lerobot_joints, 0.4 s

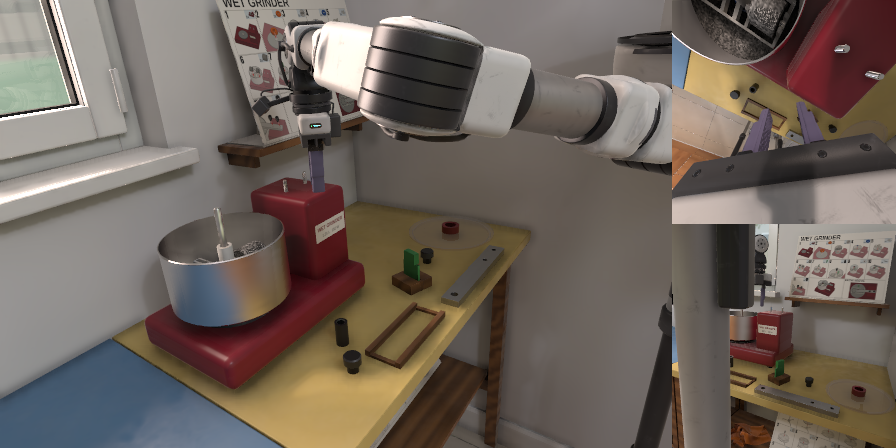R joints -46 105 83 104 75 93 -84, 725 -67 269, 3 1 -100, 42 -91 0, 36. Torso joints 644. Base. Camera 447 638 498, 31 -87 -38, -95 -30 -8
{"j1.pos": -45.5, "j2.pos": 104.7, "j3.pos": 82.6, "j4.pos": 103.5, "j5.pos": 75.4, "j6.pos": 93.1, "j7.pos": -84.1, "grip.pos": 32, "t1.pos": 643.6, "forward.pos": 0.0, "left.pos": 0.0, "turn_left.pos": 0.0}

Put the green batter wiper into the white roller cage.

{"j1.pos": -43.6, "j2.pos": 99.5, "j3.pos": 84.3, "j4.pos": 117.9, "j5.pos": 80.2, "j6.pos": 89.9, "j7.pos": -71.7, "grip.pos": 32, "t1.pos": 644.8, "forward.pos": 0.0, "left.pos": 0.0, "turn_left.pos": 0.0}
